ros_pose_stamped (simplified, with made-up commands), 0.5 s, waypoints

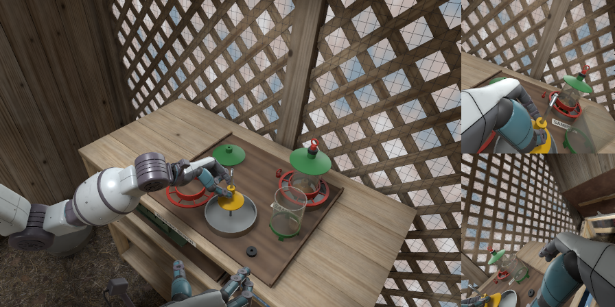R 604 -46 225, 33 82 -47, 93 -38 0, 119, tips 21 -14 152, 30 130 154, 6 130 155. L 714 256 141, 67 -35 -65, -45 -89 2, 7, tips 23 -39 153, 25 -76 155, 9 -56 79. Base. Camera 554 -372 823, 19 74 -64, 97 -24 2
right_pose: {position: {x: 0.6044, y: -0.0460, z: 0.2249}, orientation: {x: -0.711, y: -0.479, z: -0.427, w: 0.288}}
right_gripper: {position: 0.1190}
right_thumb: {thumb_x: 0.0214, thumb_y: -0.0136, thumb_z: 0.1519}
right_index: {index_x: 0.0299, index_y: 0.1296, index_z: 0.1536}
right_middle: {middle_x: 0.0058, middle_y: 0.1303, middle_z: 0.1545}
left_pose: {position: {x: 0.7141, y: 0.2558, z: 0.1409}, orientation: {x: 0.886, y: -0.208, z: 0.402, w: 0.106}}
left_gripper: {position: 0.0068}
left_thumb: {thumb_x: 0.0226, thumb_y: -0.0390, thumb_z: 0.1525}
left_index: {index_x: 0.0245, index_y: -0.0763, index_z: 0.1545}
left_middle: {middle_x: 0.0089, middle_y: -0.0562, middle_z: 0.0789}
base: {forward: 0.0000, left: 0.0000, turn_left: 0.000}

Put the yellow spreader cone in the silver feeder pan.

right_pose: {position: {x: 0.6043, y: -0.0463, z: 0.2241}, orientation: {x: -0.713, y: -0.474, z: -0.427, w: 0.291}}
right_thumb: {thumb_x: 0.0212, thumb_y: -0.0135, thumb_z: 0.1519}
right_index: {index_x: 0.0300, index_y: 0.1295, index_z: 0.1536}
right_middle: {middle_x: 0.0057, middle_y: 0.1302, middle_z: 0.1545}
left_pose: {position: {x: 0.7117, y: 0.2544, z: 0.0729}, orientation: {x: 0.886, y: -0.207, z: 0.402, w: 0.106}}
left_gripper: {position: 0.0000}
left_thumb: {thumb_x: 0.0246, thumb_y: -0.0530, thumb_z: 0.1485}
left_index: {index_x: 0.0265, index_y: -0.0612, index_z: 0.1497}
left_middle: {middle_x: 0.0089, middle_y: -0.0563, middle_z: 0.0790}
base: {forward: -0.0002, left: 0.0001, turn_left: -0.001}
